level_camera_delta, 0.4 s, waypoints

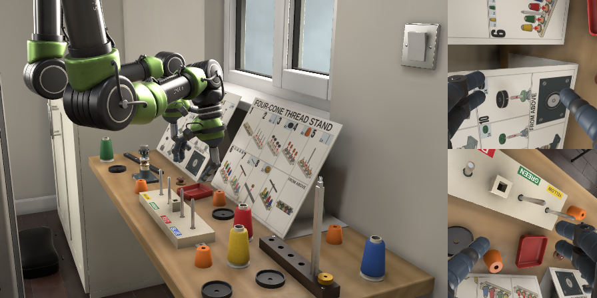R -78 379 1205, -37 90 25, -74 -45 50, 71, tips 0 -45 146, 12 43 147, -12 43 146. L -73 361 1460, 60 76 22, -72 64 -26, 81, tips 0 50 146, 12 -48 147, -12 -48 147. Base. Camera 513, 0 27 96, 100 -1 0

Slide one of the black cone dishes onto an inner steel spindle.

R580560490484448456500t500500500i500500500m500500500 L500500500500500500501t500500500i500500500m500500500 B500500500
